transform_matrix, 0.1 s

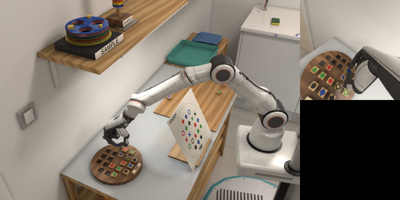R 794 142 853, -9 13 -99, 98 -16 -11, 9, tips 24 42 155, 25 83 157, 9 62 97, -14 58 86, -31 57 78. Base. Camera 368 1173 1971, 18 -78 -60, -98 -22 -2
matrix: 0.173 0.981 -0.086 0.794 0.978 -0.161 0.133 0.142 0.117 -0.107 -0.987 0.853; gripper: 0.009; thumb: 0.024 0.042 0.155; index: 0.025 0.083 0.157; middle: 0.009 0.062 0.097; ring: -0.014 0.058 0.086; little: -0.031 0.057 0.078
base: 0.000 0.000 0.000

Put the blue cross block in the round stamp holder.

matrix: 0.240 0.968 -0.071 0.803 0.961 -0.227 0.156 0.200 0.135 -0.105 -0.985 0.847; gripper: 0.000; thumb: 0.024 0.045 0.154; index: 0.026 0.081 0.155; ring: -0.015 0.058 0.086; little: -0.030 0.057 0.078
